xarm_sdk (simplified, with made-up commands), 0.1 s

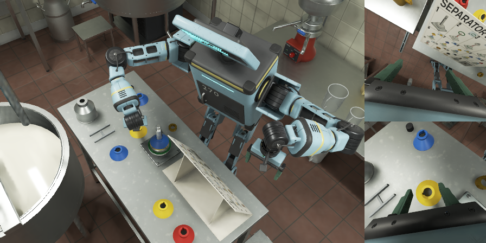R 381 -298 77, -41 -40 -82, -71 70 1, 66. L 380 360 333, 0 0 -100, 0 -100 0, 110. Base. Camera 1051 489 1411, -49 -36 -79, -61 79 1
right.set_servo_cartesian([381.1, -298.3, 76.9, 179.5, -35.1, -134.4])
right.set_gripper_position(507)
left.set_servo_cartesian([379.7, 360.2, 333.3, 180.0, 0.0, 0.1])
left.set_gripper_position(850)
base.move(0.0, 0.0, 0.0)

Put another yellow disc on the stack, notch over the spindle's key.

right.set_servo_cartesian([379.1, -298.3, 59.4, 179.5, -35.1, -134.5])
left.set_servo_cartesian([380.0, 359.9, 333.5, 180.0, 0.0, 0.1])
